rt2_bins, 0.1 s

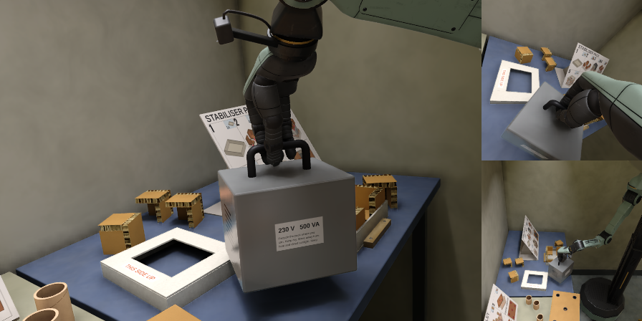R 517 453 234, 1 0 -100, 95 -33 0, 0, tips 17 49 148, 23 63 150, 5 60 147, -16 61 146. Base. Camera 58 786 354, 83 -51 -22, -54 -84 -10

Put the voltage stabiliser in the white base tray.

0 129 126 129 130 128 114 255 128 128 128 128 128 128 128 128 128 128 128 128 128 128 128
